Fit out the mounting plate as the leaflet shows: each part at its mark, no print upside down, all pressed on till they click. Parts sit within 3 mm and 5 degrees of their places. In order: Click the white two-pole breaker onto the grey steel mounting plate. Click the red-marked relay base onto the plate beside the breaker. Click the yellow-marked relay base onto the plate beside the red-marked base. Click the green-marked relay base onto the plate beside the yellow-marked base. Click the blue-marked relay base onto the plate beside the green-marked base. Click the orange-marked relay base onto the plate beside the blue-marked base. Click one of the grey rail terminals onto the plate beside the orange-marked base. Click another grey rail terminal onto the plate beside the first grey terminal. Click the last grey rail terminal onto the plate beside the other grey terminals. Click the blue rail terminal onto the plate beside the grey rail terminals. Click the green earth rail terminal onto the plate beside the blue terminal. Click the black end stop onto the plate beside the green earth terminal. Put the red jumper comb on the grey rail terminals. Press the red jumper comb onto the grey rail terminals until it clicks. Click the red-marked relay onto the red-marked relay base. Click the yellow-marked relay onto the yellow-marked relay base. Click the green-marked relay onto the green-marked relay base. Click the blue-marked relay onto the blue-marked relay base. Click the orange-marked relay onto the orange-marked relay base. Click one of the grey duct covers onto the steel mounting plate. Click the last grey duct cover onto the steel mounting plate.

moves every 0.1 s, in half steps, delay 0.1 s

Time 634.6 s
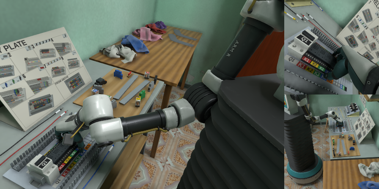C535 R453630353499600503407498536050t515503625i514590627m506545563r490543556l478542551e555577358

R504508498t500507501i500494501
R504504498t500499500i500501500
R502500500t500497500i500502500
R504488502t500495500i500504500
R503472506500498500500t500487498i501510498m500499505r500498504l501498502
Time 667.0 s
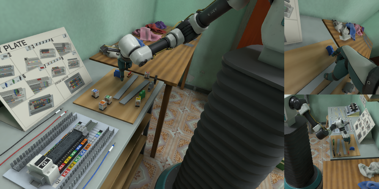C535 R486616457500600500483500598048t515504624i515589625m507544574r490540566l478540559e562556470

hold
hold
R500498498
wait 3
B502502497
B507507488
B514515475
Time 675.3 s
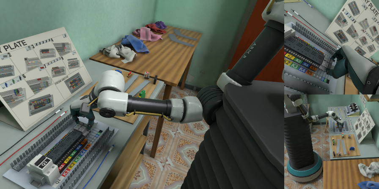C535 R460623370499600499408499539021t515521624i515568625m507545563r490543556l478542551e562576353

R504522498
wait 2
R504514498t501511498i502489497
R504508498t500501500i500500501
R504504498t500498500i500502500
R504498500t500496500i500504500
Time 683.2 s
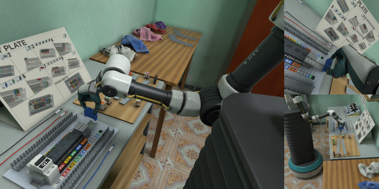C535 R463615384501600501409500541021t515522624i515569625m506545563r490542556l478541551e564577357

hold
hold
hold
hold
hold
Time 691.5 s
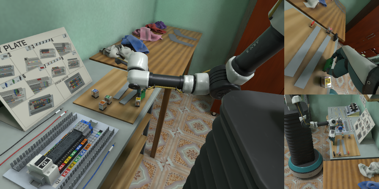C535 R514623432500600500549500587019t515523624i515571625m506543572r490540563l479539557e578572382

Rm500500497r500500497l500500498
Rm500500497r500500497l500500498
R500496498
R500486498m500500497r500501498l500501498
R500470498
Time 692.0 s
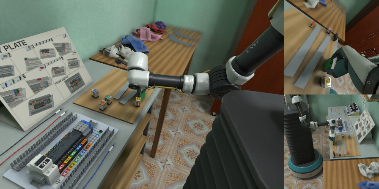C535 R514623432500600500549500587019t515523624i515570625m506544567r491540559l479539554e578572382

R498450498
R495436493500496500500m500501498r499501498l500501499
R484442482500484500500
R470458466500472500500
R452480446500456500500i503482495m500501499r500502499l500501499
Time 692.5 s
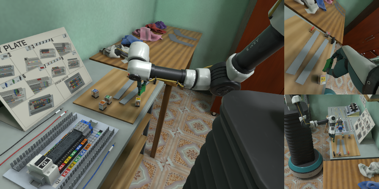C535 R512612430499600500545500589020t515523624i515570625m506544563r490542556l478541552e579571385

R436490430500440500500
R427496419500430500500
R422498414500426502500
R420498412500424502500
R420498412500422502500
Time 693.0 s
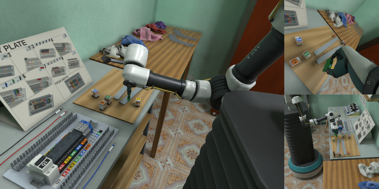C535 R496610413500600500495500600020t515523624i516570625m506545562r490543556l478542551e575577370

R420498412500422502500
R420498414500424502500
R420500414500424502500
R422508414500424504500
R433526424500434504500
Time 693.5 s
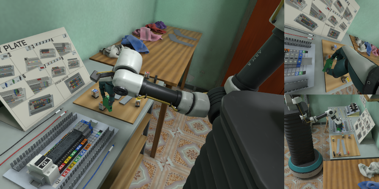C535 R476610391500600500433500574020t515523624i516570625m506545562r490543556l478542551e569579355

R445542437498446502500
R463544455498462502500
R477534473500476502500
R489518487500488502500
R497504494
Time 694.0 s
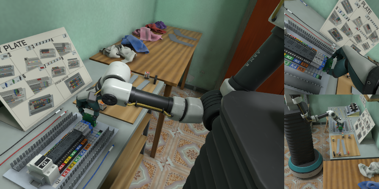C535 R463619377499600499408499540020t515523624i516570625m506545562r490543556l478542551e563578349

hold
hold
hold
R501500494500504500500t502520495i502480494
R501506492500506498500t503523494i503478493
R501510492
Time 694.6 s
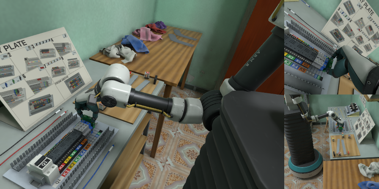C535 R462620376498600499408499539020t515523624i515570625m506545562r490543556l478542551e563578349

R500514496i503478493
R502516498500502500500
R502516498
R502518498
R502524498
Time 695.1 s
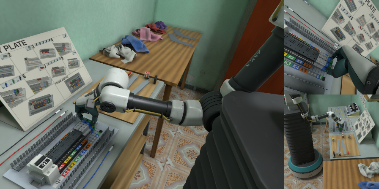C535 R462623376499600499409499541020t516522624i515569625m506545562r490543556l478542551e563578348

hold
hold
R502516498t501518496i502484496
R504510498t500506499i500495499
R504504498t500499500i500501500
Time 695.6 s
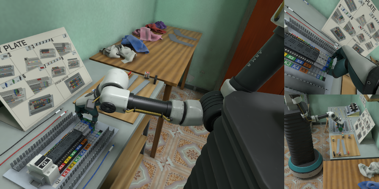C535 R462623376499600499409499541021t515522624i515569625m506545562r490543556l478542551e562578348

R504498498t500497500i500503500
R509488505502502500500t500495500i500505500
R516478516500508500500t500484499i500518500m500499505r500498504l500498504
R528470536500516500500t500480500i500524500m500498507l500499503
R542468555500522500500t500486500i500516500m500498507r500498507l501498505
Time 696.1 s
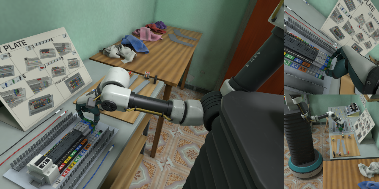C535 R464621377499600499410500543032t515514624i515578625m506545564r490543557l478541552e564578349

R558478575500530500500m500500506r500500504l500500503
R566490590500536500500i500499500m500500505r500500504l500500503
R571498597500540498500l500500502
R573496599500540498500r500500502
R571496599500540498500r500500502l501500501
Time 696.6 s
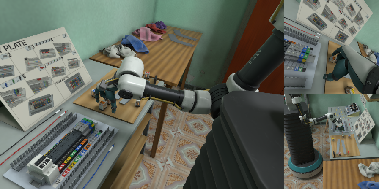C535 R478618397499600499425500566053t515500624i515593625m506543574r490541564l478540557e575578363

R571498597500540498500l501500501
R571496597502540500500r500499501
R573496599502542500500l500499501
R573498599500542498500
R573498599500540498500
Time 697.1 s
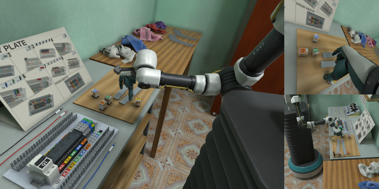C535 R496617423499600499453500588053t515500624i515593625m506543574r490540566l479540559e588571385

R571496597500540498500
R573496599500540498500
R573496599502542498500
R571496599502540500500
R569496597500540500500
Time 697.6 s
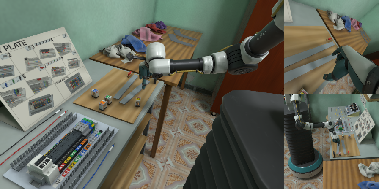C535 R515618449499600499487501599053t515500624i515593625m506543574r490540566l478539559e597556404

R569496595500538498500
R561496584500534498500
R549498566500528498500
R533500544502520500500
R519502524502512500500
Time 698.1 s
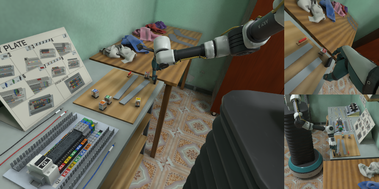C535 R531618472500600499518501598053t515500624i515593625m506543574r490540566l478539559e598544414

R509502511
R504498502
hold
hold
hold
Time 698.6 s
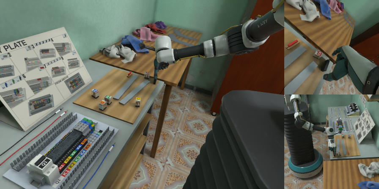C535 R534619476499600500524500597053t515500624i515593625m506543574r490540566l478539559e597544414

R498508496t500512500i500488500
R496518496500500498500
R496524496t500511500i500489500
R498524498t500510500i500488500
R500520498t500510500i500488500
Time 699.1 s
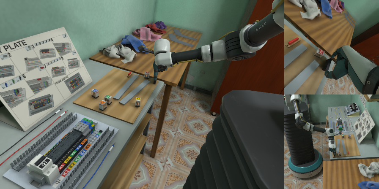C535 R534623476500600500524500597034t515513625i515580625m506543574r490540566l478539559e595548411

R500514498t500509500i500493500
Rt500502499i501496499
R500502496t501508499i502489498m500500497r500500498l501500498
Rt501515497i502482496r500500497
Rt502517497i502482496m500500497r500500497l501500497
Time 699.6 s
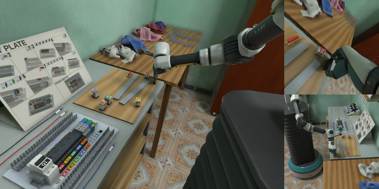C535 R534626475500600500524500597028t515516624i515574625m506543572r490540565l479539558e593552409

R500498498t502520496i502480495m500500497r500500497
Ri502480496m500500497r500500497l501500498
Rm500500497r500500497l500500498
R497492494500498500500t502519497m500500497r500500497l500500498
R492480485500494500500
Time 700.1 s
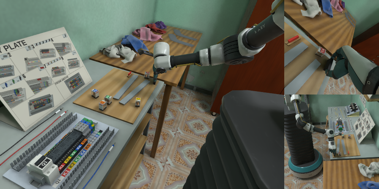C535 R533626475500600500523500597027t515517624i514574625m507543568r490540560l479539555e593552409

R482460468502486500500m500500497r500501497l500501498
R468440446502474500500
R455436422500464500500
R445448403498454500500t501520496m500501498r499501499l500501499
R437468390498448500500
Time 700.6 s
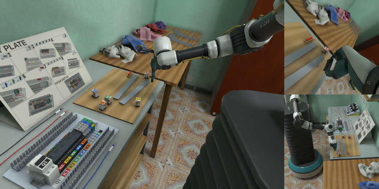C535 R526615463500600501503499600028t516516624i514573625m507543564r490541557l479540552e600543414

R433484385498446500500
R433494387498446500500t500520496m500501500r500502499l500501499
R433496387500446500500
R433498387500446500500
R435498386500446502500
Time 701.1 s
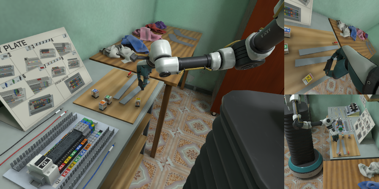C535 R510612434501600500457500590028t515516624i514574626m507545563r490543556l478542551e602554405

R435498388500446502500
R435498390500446500500
R440502398500450500500
R448512411500458500500
R462520431500468500500
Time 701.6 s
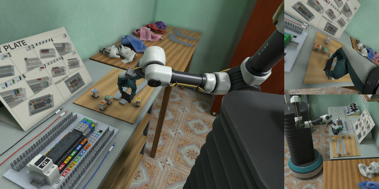C535 R494613407500600501422500562028t515516624i514574626m507545563r490543556l478542551e594572383

R475524455500478500500
R487520474498488502500
hold
R498500498500498500500
hold
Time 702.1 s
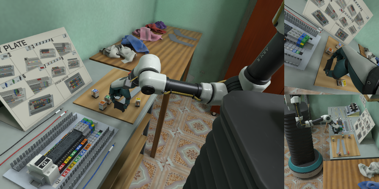C535 R489617399500600500414500551028t515516624i514574626m507545563r490543556l478542551e589576373

R500496498500500500500
B500500501
R500498498 B497496509
B493488523
B489479538
B486473551
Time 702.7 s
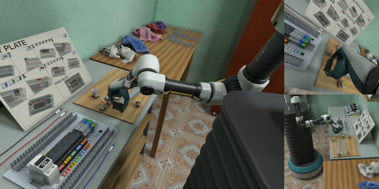C535 R487617397500600500412500548028t515516624i514574626m507545563r490543556l478542551e589576375

B484469557
B483468559
B484471555
B487476546
B491483533
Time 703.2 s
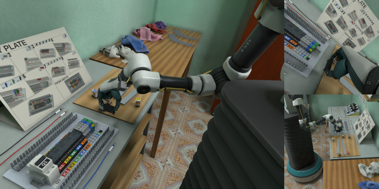C535 R479617393500600500404500529028t515516624i514574626m507545563r490543556l478542551e582576390

B496492516
hold
hold
hold
hold
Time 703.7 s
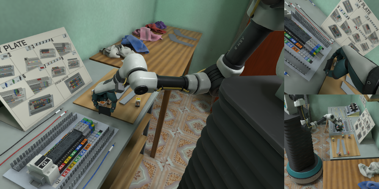C535 R476617389500600500403500523028t515516624i514574626m507545563r490543556l478542551e579577393

hold
hold
hold
hold
R489496489500504500500
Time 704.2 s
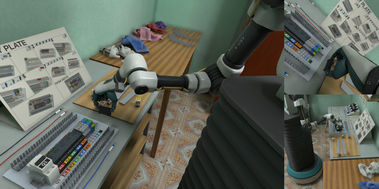C535 R476617390500600500403500523028t515516624i514574626m507545563r490543556l478542551e579576394

R476498479500508500500
R458504465500516498500
R445510453502520498500
R449516456502518498500
R466520468500512500500
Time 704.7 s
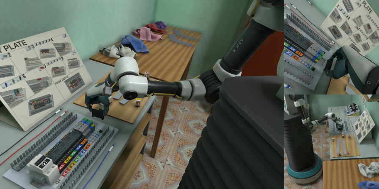C535 R468619384501600500405501532028t515516624i514574626m507545563r490543556l478542551e571579382

R484514484500508500500
hold
hold
hold
hold
